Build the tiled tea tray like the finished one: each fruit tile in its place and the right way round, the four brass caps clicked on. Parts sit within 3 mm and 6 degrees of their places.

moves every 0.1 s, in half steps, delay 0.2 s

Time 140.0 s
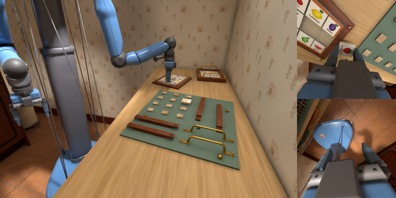C526 R375600404500600500423500437094e320531462 L533591513500600500503500400047e459552491

L528506582502422499500
L525516575502430499500
L521526561502440499500
L515524540502460499500
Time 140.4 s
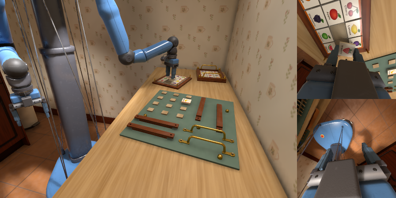C526 R375600404500600500423500437094e320531462 L539592531500600499560500420047e469549498

L508516521502480499500
L501508506500492500500
hold
hold
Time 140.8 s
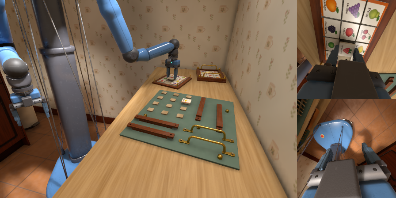C526 R375600404500600500423500437094e320531462 L543597541500600500582500443047e473547502

L500506500
L500514500
L499514498500498500500
L499510498500498500506
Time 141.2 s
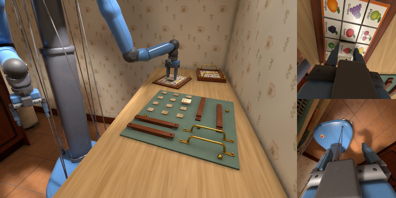C526 R375600404500600500423500437094e320531462 L543598541500600500583500444047e473547503

hold
hold
hold
hold
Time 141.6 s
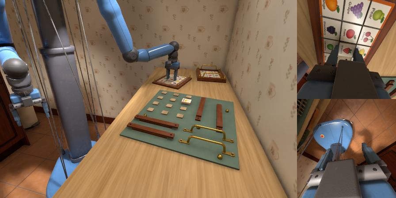C526 R375600404500600500423500437094e320531462 L543601541500600500583500445048e473547502

hold
L500490500
L500482500
L492486488
L483494475500500500477
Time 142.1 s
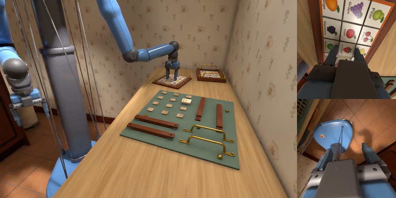C526 R375600404500600500423500437094e320531462 L543600541500600500583500445053e473547502

L475500461
L470502457
L479508470
L493512490
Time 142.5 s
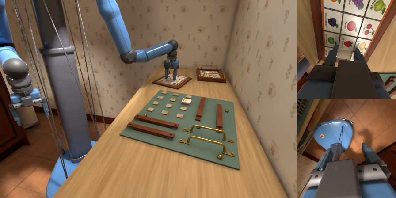C526 R375600404500600500423500437094e320531462 L539598536500600500583500445049e469549499

L500512500
L501508502
L502504504
L503500505
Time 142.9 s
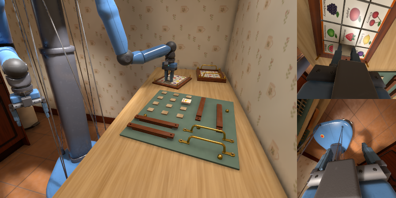C526 R375600404500600500423500437094e320531462 L537600532500600500583500445030e465550497

L503498505
L503498505
L501492502
L503488501500500500530
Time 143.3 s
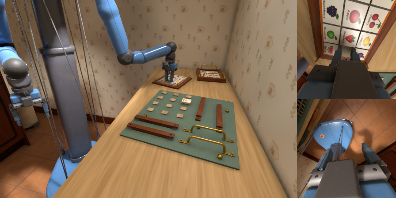C526 R375600404500600500423500437094e320531462 L537600533500600500583500445030e466550498

L511488513
L517490527
L524494535
L524498535
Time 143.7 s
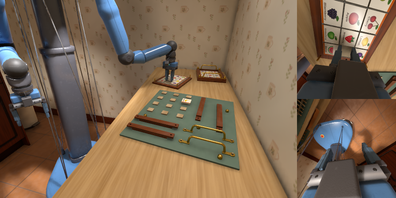C526 R375600404500600500423500437094e320531462 L538599534500600500583500445030e468549498

L515500522
hold
L500498500
hold
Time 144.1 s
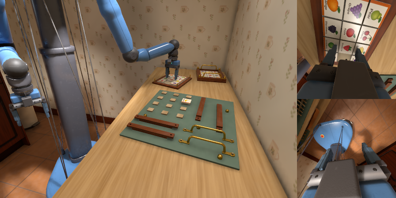C526 R375600404500600500423500437094e320531462 L543598541500600500583500445060e473547503

hold
hold
L500492496
L501482484
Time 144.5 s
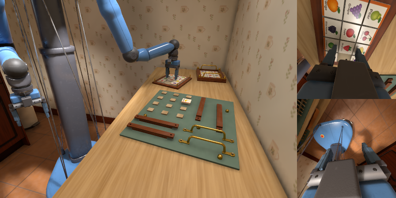C526 R375600404500600500423500437094e320531462 L543598541500600500583500445060e473547503

L505474460500498500500
L507474432500496500500
L509484409500494500500
L512494392500494500500
